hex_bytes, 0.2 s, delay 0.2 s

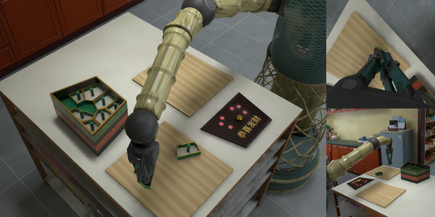R -57 924 564, 0 100 1, -96 0 30, 11. Base. Camera 1049, 0 74 67, 100 0 0

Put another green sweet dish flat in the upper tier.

707A3F6F6800802B36FFF800800800
